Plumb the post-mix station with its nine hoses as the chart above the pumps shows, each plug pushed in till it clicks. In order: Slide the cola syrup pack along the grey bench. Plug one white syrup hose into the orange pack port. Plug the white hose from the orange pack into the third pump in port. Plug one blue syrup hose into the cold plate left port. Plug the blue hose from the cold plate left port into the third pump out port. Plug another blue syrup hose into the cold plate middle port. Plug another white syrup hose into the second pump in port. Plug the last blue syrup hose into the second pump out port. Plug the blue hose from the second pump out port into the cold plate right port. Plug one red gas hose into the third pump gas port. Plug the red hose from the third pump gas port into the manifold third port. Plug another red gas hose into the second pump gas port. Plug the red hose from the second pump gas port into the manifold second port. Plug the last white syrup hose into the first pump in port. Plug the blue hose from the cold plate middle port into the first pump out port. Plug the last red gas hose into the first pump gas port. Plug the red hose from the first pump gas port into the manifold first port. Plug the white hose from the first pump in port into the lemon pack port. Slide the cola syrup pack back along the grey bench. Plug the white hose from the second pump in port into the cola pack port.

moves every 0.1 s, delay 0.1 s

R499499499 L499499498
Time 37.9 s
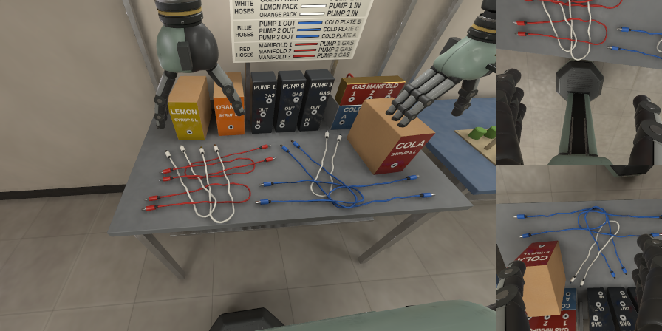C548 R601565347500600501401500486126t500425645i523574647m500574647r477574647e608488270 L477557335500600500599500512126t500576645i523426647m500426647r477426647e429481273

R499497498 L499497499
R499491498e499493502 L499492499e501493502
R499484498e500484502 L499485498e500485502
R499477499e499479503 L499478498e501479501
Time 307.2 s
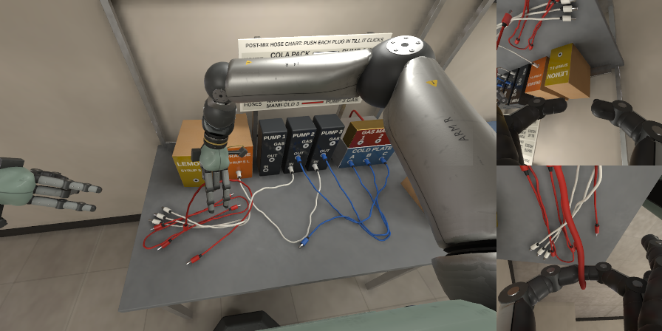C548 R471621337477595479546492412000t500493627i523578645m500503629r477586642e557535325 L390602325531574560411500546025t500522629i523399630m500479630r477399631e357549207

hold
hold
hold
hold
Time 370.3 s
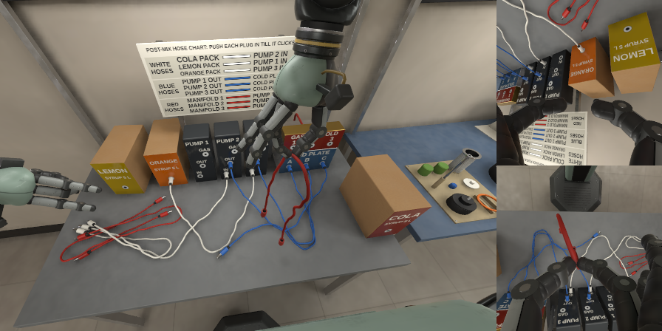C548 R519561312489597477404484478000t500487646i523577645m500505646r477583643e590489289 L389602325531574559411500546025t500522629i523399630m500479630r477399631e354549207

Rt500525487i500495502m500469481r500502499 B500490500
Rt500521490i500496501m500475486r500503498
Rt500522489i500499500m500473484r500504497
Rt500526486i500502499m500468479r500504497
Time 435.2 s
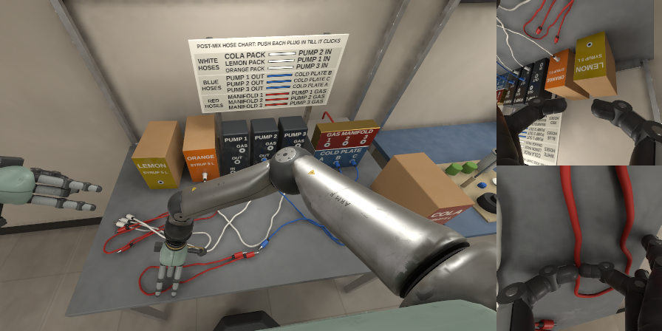C548 R436683298468592478511481402000t500490630i523577645m500506633r477576646e525580316 L390602325531574560411500546025t500522629i523399630m500479630r477399631e357549208

Ri500499500m500476481r500500499
Rt500506500i500505498m500487494r500507497
Rt500484512i500510495m500514510r500517491
Rt500467515i500522487m500536514r500520489
Rt500462513i500514492m500542511r500514492
R502503500500500500500t500458509i500513491m500538505r500513490
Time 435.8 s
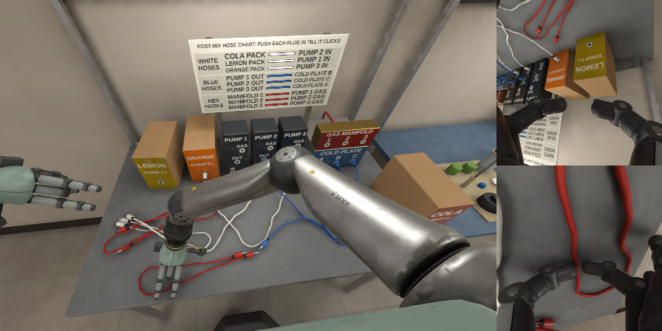C548 R436682298468592479511481402013t500486635i523587640m500516641r477589639e525579316 L390602325531574560411500546025t500522629i523399630m500479630r477399631e357549208

Rt500456506i500507494m500516500r500509493
Rt500457504m500502500
Rt500458501m500496500
Rt500459500i500504497
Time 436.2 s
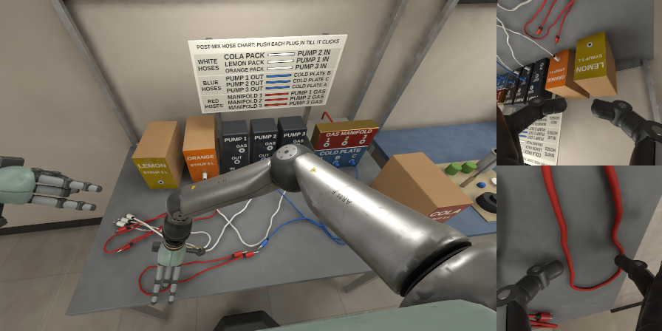C548 R435680298467592479511482402060t500472640i523600632m500549646r477602630e524579317 L390602326531574560411500546025t500522629i523399630m500479630r477399631e356549209

Rt500460499
Rt500462499i500502498
Rt500463498i500501499
Rt500465498
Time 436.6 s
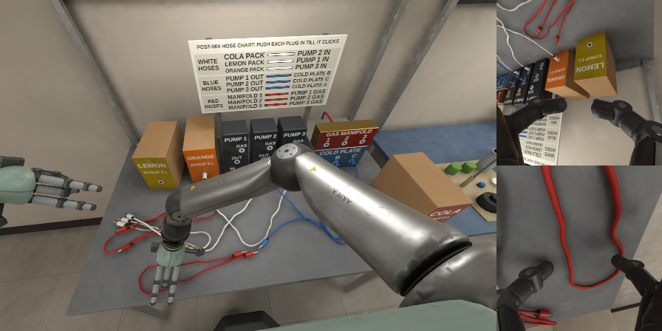C548 R434679298467592481512484402069t500460640i523602629m500546646r477602629e524578318 L390602326531574560411500546025t500522629i523399630m500479630r477399631e356549210

Rt500465498
Rt500468499
Rt500471499
Rt500474499
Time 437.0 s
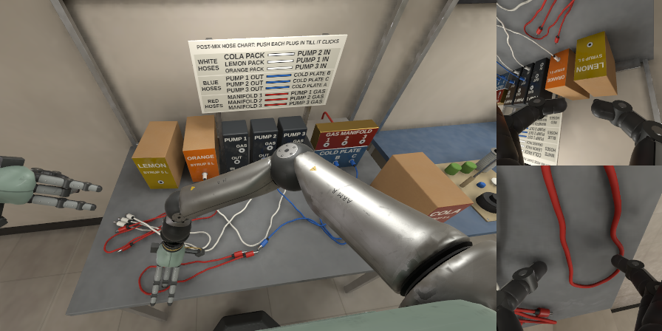C548 R434679298466592482512485402077t500451641i523603629m500546646r477602629e524578318 L390602326531574560411500546025t500522629i523399630m500479630r477399631e356549210

Rt500477500
Rt500480500
Rt500483501
Rt500484500
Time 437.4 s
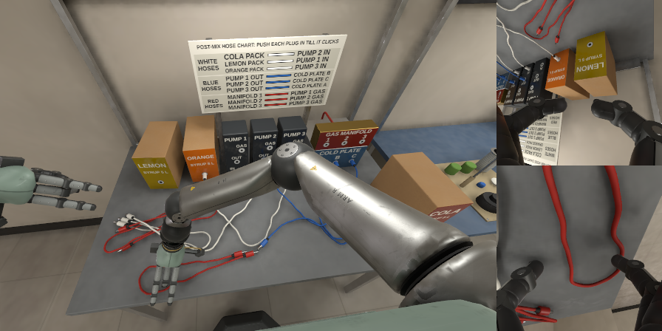C548 R434679298466593483512486402081t500448643i523603629m500546646r477602629e524578318 L390602326531574560411500546025t500522629i523399630m500479630r477399631e356549210

Rt500485501
Rt500486500
Rt500486501
Rt500487500
Rt500488501
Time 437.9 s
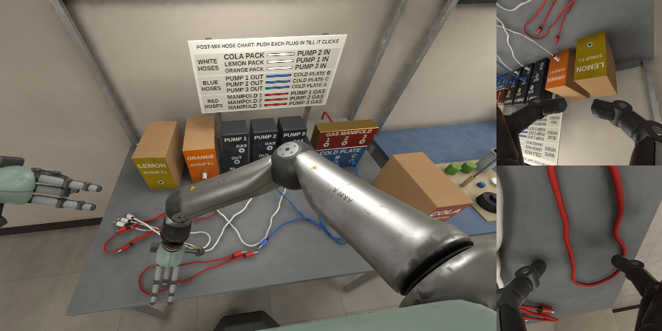C548 R434679299466593484511487401078t500451645i523603629m500546646r477602629e524577318 L390602326531574560411500546025t500522629i523399630m500479630r477399631e356549210

hold
Rt500489500
R505518502t500489500
hold
Rt500489500
